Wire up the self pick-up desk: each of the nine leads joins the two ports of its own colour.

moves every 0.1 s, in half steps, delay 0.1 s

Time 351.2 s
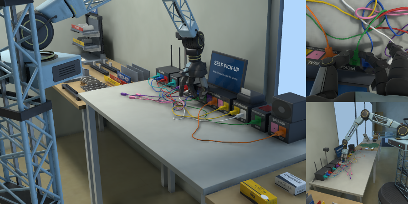C519 R548662734509600503440503580012t500479675i530594676m500514677r470594677e491507674

R505500502t500523490i500503499m500468483r500503499
R508500504t500531485m500458474
R508500505i500501500m500457473r500501499
R512500508t500531484
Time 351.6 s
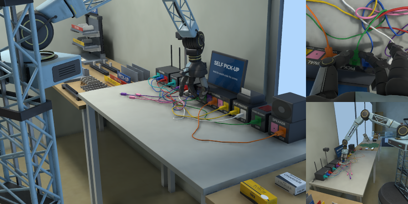C519 R549662734508600503440503580010t500480675i530596675m500514677r470595676e491508674

R514500510r500499500
R517500511i500499501
R519500512
R518502513
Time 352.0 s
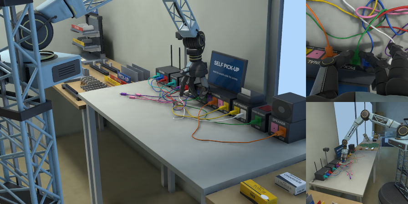C519 R549662734508600502441503580010t500480675i530596676m500514677r470595676e491509674

hold
hold
R514500510
R512500508
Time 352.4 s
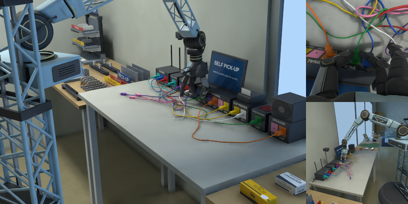C519 R549662734508600502441503580010t500480675i530595676m500514677r470595676e491509674

R509500507
R508502505
hold
hold
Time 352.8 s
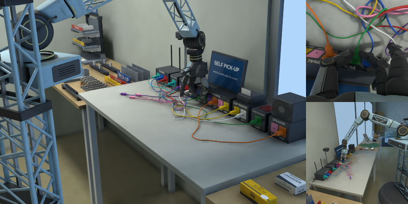C519 R549662734508600502441503580010t500480675i530595676m500514677r470595676e491508674

hold
R504500505
R501500502
hold
hold
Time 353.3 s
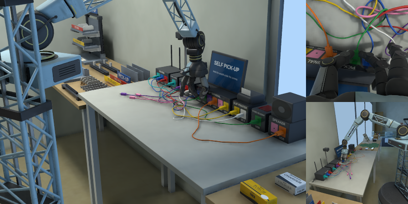C519 R549662734509600503441503580010t500480675i530595676m500514677r470595676e491508674

R503500503
R504500505
R508500505
R512500508
R514500510
R517500511
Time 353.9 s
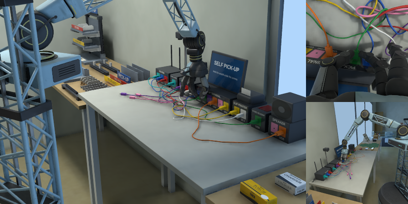C519 R549662734508600502441503580010t500480675i530595676m500514677r470595676e491508674

R520500514
R523500515
R519502512
hold
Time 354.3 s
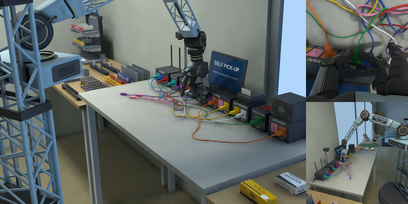C519 R550662735508600502440503580010t500481675i530595676m500514677r470595676e492509674

R514500510
R509500507
R507500506
R504500505
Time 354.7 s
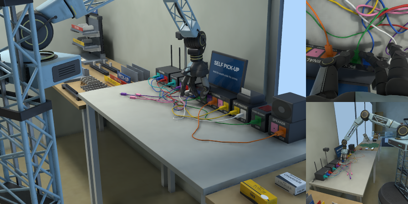C519 R550662735508600503440503580010t500481675i530595676m500514677r470595676e492509674

hold
hold
R501500502
R496500500
R495500498500500500500
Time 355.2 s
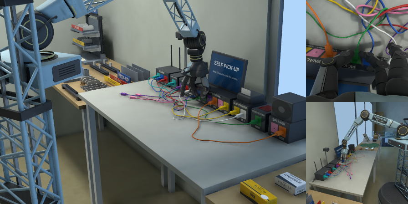C519 R550662734509600503440503580010t500481675i530595676m500514677r470595676e491508674

hold
hold
R500498500500500500500
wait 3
R500500500
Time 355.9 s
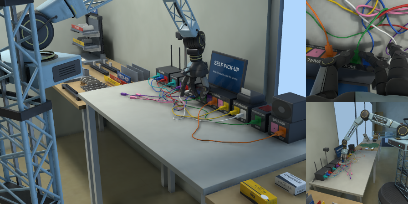C519 R550662734509600503440503580010t500480675i530595676m500514677r470595676e491508674

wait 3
Rt500522490m500467482
R497500499t500507498m500490496
R496500500t500499500m500500501
Rm500501500
Rt500500499
Rt500500499m500500499
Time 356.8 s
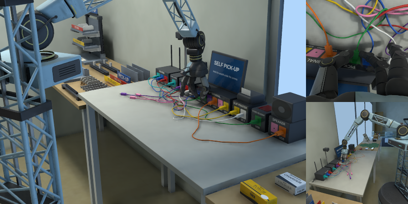C519 R549662734509600503440503580016t500478675i530595676m500517677r470595676e491508674

Rt500499499i500502499m500501499r500502499
hold
R497496497
R489480493r500502499
R476458488500496500500t500501500r500502499
R455434487501480502500t500502500
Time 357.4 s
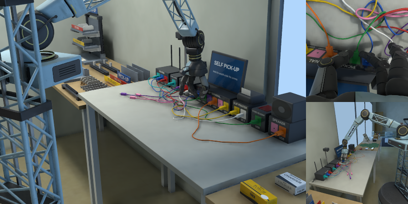C519 R547658733509600503440503580017t500477674i530597676m500517677r470596675e489503673

R433428493501460502500t500501501i500514492m500502501r500513493
R412438516499440503500t500500501i500517490m500503501r500516491
R397456539499426503500i500519488r500521487
R389470552499416503500t500499501i500515489r500513491
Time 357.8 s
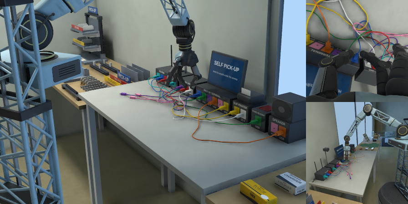C519 R533647734507600506418502558018t500478675i530609668m500519677r470608669e486493668

R392480553499410503500i500512491r500510493
R396486552499408503500m500501500r500507495
R398492553499408503500r500505496
R400498552499410503500i500501499r500503497
